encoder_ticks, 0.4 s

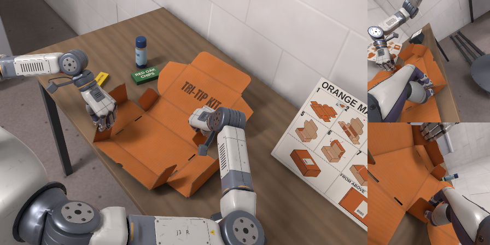R joints 64 48 -63 88 91 -56 -63, 634 -199 892, 40 -2 -92, 9 100 2, 0, tips 16 41 123, 21 52 125, 5 52 125, -13 52 123, -28 50 109. L joints 63 43 -66 108 98 -69 -39, 455 75 896, -3 -4 -100, 10 99 -5, 0, tips 15 -38 124, 21 -50 125, 3 -50 125, -13 -49 122, -28 -49 110. Torso joints 645. Base. Camera -109 -531 1798, 60 33 -73, 54 -84 7
2771,2600,1334,3055,3086,1413,1335,0,16,41,123,21,52,125,5,52,125,-13,52,123,-28,50,109,2763,2541,1301,3272,3166,1258,1604,0,15,-38,124,21,-50,125,3,-50,125,-13,-49,122,-28,-49,110,645,0,0,2048

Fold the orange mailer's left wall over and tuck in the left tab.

2674,2695,1343,3231,2947,1617,1353,0,21,78,101,19,28,112,5,41,119,-11,41,117,-28,49,109,2797,2445,1288,3052,3304,1138,1573,0,21,-79,100,19,-28,113,5,-38,118,-11,-42,118,-28,-49,110,644,0,0,2048
